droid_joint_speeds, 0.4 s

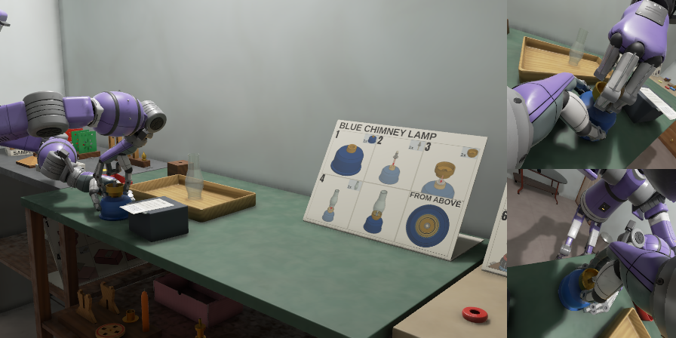R joints 142 16 -118 53 -35 105 52, 547 -108 85, 0 0 -100, -95 32 0, 45, tips 16 17 124, 24 75 125, 6 77 125, -10 42 60. L joints 106 29 -92 119 8 -64 147, 543 -97 32, 28 -79 -54, -94 -33 1, 79, tips 15 -2 125, 24 -96 126, 6 -96 125, -10 -43 56. Torso joints 273. Base. Camera 485 -1656 482, 28 93 -22, 96 -29 0

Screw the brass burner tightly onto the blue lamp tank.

[0.10, 0.37, -0.01, 0.45, 0.18, -0.66, 0.92, 0.52, 0.002, -0.027, 0.003, 0.000, 0.016, 0.002, 0.001, 0.022, 0.003, 0.000, 0.000, 0.005, 0.00, 0.00, 0.00, 0.00, 0.00, 0.00, 0.00, 0.33, 0.000, 0.000, 0.000, 0.000, 0.000, 0.000, 0.000, 0.000, 0.000, 0.000, 0.000, 0.000, 0.000, 0.000, 0.000, 0.000]
